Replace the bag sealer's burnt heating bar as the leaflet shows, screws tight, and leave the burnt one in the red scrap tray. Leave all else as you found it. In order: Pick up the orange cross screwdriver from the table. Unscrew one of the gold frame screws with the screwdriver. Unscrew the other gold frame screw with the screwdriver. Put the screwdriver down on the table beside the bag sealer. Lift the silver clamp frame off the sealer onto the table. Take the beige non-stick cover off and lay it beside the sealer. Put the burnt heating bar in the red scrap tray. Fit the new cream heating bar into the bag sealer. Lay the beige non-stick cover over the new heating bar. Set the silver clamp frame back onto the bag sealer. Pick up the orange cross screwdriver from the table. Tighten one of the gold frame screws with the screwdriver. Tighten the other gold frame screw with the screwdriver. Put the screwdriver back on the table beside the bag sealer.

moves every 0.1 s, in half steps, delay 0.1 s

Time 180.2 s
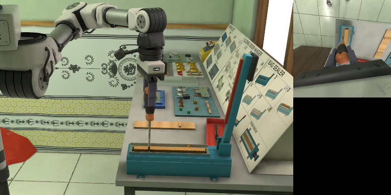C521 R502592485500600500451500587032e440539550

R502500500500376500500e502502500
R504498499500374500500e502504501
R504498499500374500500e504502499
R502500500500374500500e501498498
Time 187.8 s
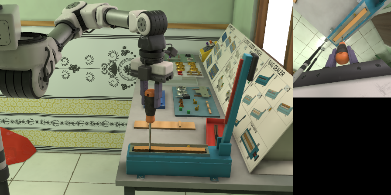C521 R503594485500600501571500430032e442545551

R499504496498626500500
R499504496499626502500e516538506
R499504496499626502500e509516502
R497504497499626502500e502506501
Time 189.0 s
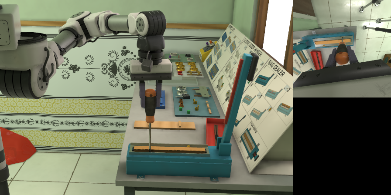C521 R503594484501600500400501491031e445551552

R498504500
hold
R498504500500524502500
R498504500500556502500e502502500
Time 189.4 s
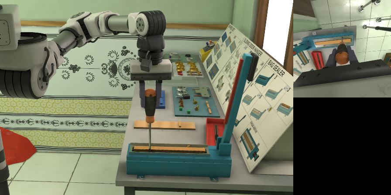C521 R503594485501600500400501495031e445552552

R498504500500564502500e496488499
R498504500500542502500
hold
hold
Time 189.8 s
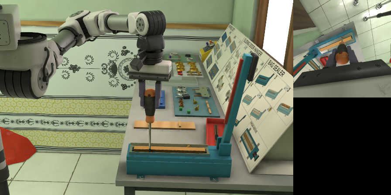C521 R502594485501600500403501522031e444550552

hold
R498502499500496502500
R500498498500490502500
R500488500
R500476500499496502500
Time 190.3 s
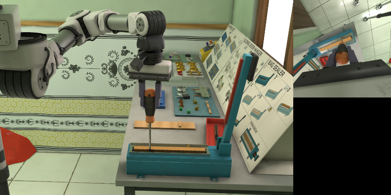C521 R503594484501600500402501519031e444549552

R500470500500492502500
R504470501500484500500
R512474505500462500500
R521478509500436500500
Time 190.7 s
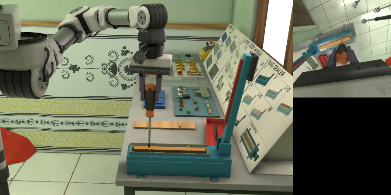C521 R503588485500600500401500511031e444545551

R528486512502410500500
R534494512502392500500
R536498512500384500500e509472485
R538498513500382500500e519498493
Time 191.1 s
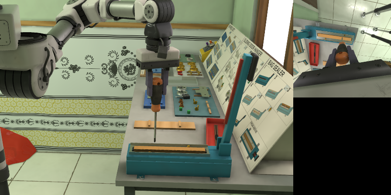C521 R509586487500600500415500448032e444536548

R536498514500382500500e519504495
R536498514502382500500e519502495
R536498512502380500500e517496494
R536500512502380500500e519500493
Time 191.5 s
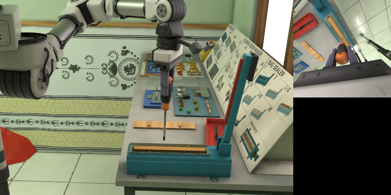C521 R516586489500600500481500402032e448536547

R536498514502380500500e516496492
R536498514500382500500e521502493
R536498514500382500500e520496491
R536498514502382500500e523504492
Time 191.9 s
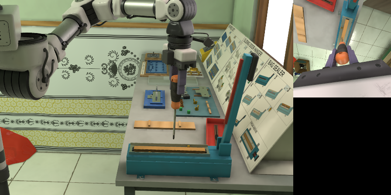C521 R524585492499600500560500420032e452536545

R536498512502382500500e523504492
R536498512500386500500e518494489
R532498511500400500500e519504493
R525498508502418500500e517508496
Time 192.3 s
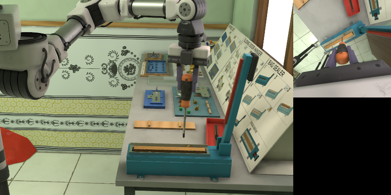C521 R531585495500600499599500489032e456536543

R514500505502452500500
R507500502
R500500500500498500500
hold
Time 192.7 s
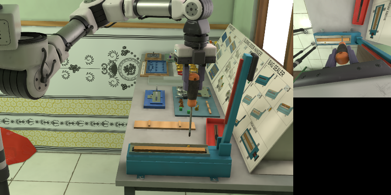C521 R534585496500600500598500518031e458537543

hold
hold
R498518499
R495536497
R495540497
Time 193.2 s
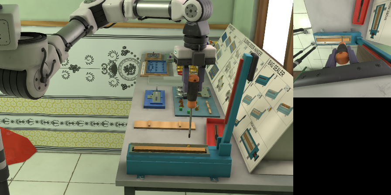C521 R533589495500600500598500518031e458538544

R498528499
R500520500
R500518500500508500500
R500512500500548500500
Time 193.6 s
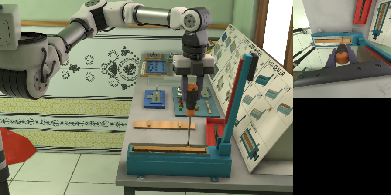C521 R533593495500600500599500516031e458540544

R500508500500592500500
R502508500500618502500
R502508500500626502500
R501508498499626502500e514542505
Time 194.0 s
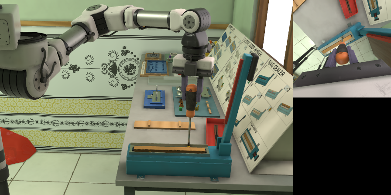C521 R533593495501600500584500446031e459546545

R500508498499626502500e512542505
R500508498499626502500e511538503
R500508498500628502500e504512501
R500508498500626502500e500500500
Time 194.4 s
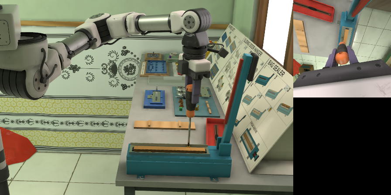C521 R533593494501600500513500401031e461551546

R498508499500626502500e504506499
R498508499500626502500e504506499
R498508499500626502500e498496500
R498508499500626502500e500500500
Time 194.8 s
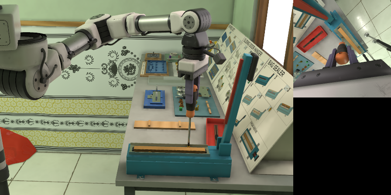C521 R533593494501600500432501427031e461551546

R496506499500626502500e500510502
R496508501500626502500e498498500
R496508501500626502500e498498500
R496506501500628502500e500508502
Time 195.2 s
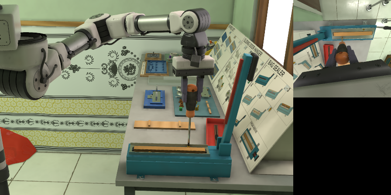C521 R533593494501600500400501505031e460551546

R499506502500628502500e498498500
R499506502500626502500
R499506502500626502500
R499506502502626501500e498496500
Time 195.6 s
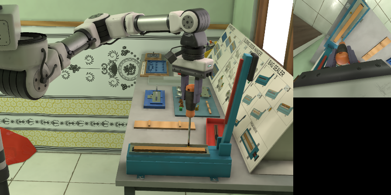C521 R532593494501600500440501580031e460553546

R499506502500618502500e498488499
R499506502500578500500
hold
R500506500500506502500
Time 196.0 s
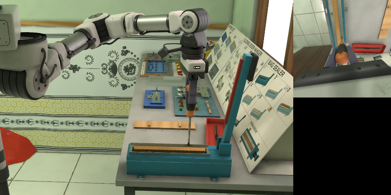C521 R532593495501600499492501600031e460551547

hold
hold
R500496500
R500488500500494502500
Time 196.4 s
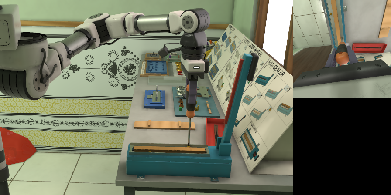C521 R532593494500600500492500600031e460551546

R500486500500452502500
R500492498500406500500
R500498498500380500500
R502500500500376500500
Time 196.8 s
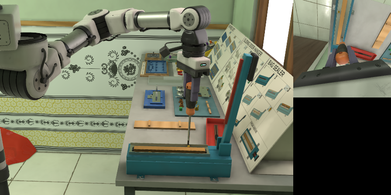C521 R532592494500600500442500582031e459546545

R502500500500376500500
R502500500500376500500
R502500500500376500500
R502498501500374500500e497482495
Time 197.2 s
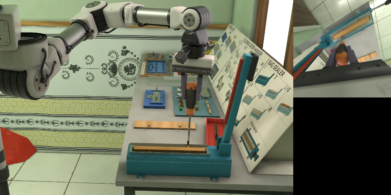C521 R533592494500600500400500509031e458539544

R500498502500374500500e499490496
R502500500500376500500e502506501
R502500500500376500500e502500500
R502500500500376500500e502502500
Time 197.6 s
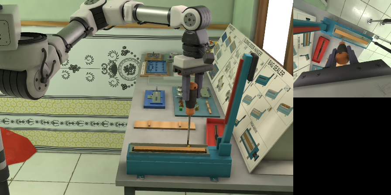C521 R533592494500600500430500429031e458539544

R500498502502376500500e500500500
R500500502500376500500e500496498
R500500502500374500500e500500500
R499500502500374500500e498494499
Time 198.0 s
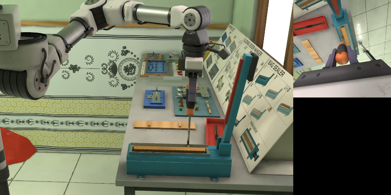C521 R533592495500600500509500400031e458538544

R499500502500376500500e502508501
R499500502500376502500
R500500500500374502500e502506501
R498498500502374500500e500500500
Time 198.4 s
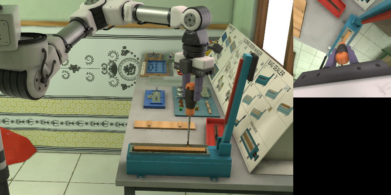C521 R533592495500600500583500444031e457538543

R498502500500376500500e499504502
R499506502500384500500e499504502
R500510500500424500500
R500512498500476500500
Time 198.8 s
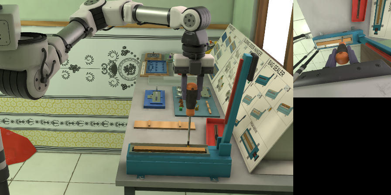C521 R533593495500600500599500515031e457539544

R500508500500542500500
R500504500500592500500
R502504500500620502500
R502504500500626502500
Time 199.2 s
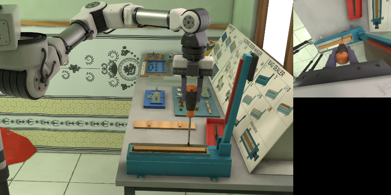C521 R533593495501600500594500466031e458543545

R500504498499628502500
R500504498498628500500
R500504498499628502500
R500504498499626502500
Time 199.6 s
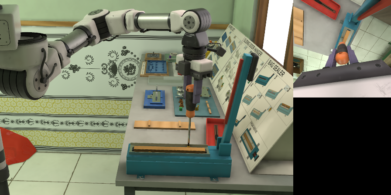C521 R533594495501600500534500406031e460549546

R498504499500626502500
R498504499499628502500e500498500
R498504499499628502500
R498504499500628502500
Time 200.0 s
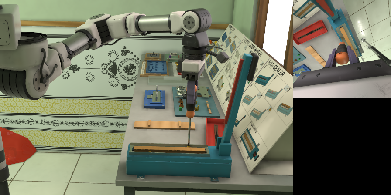C521 R533594494501600500449500414031e461551546

R496504499500626502500e501496498
R496504501500626502500
R496504501500626502500
R498504500500626502500e501494498
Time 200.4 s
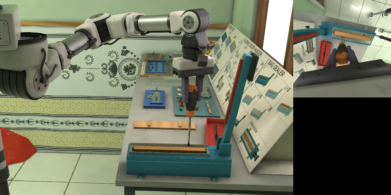C521 R533594494501600500401501483031e461553546

R498504500500626502500
R496504501500626502500e502502500
R496504501500628502500e498496500
R499504502500628502500e496494501
